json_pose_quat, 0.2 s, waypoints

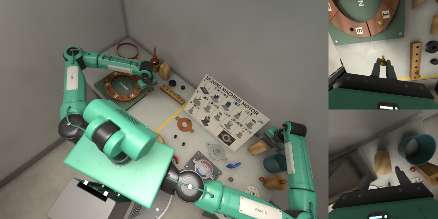R 479 -603 144, 0 0 -100, -54 -84 0, 69. L 513 148 126, 1 -1 -100, 80 -60 1, 16. Base. Camera -14 -164 1015, 45 16 -88, 42 -91 4
{"right": {"position": [0.479, -0.603, 0.144], "rotation": [0.001, -0.959, 0.284, -0.001], "gripper": 0.069}, "left": {"position": [0.513, 0.148, 0.126], "rotation": [0.006, 0.894, 0.449, 0.004], "gripper": 0.016}, "base": [0.000, 0.000, 0.000]}

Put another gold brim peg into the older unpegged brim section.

{"right": {"position": [0.479, -0.603, 0.143], "rotation": [0.001, -0.959, 0.284, 0.000]}, "left": {"position": [0.489, 0.203, 0.124], "rotation": [0.001, 0.896, 0.445, 0.003], "gripper": 0.000}}
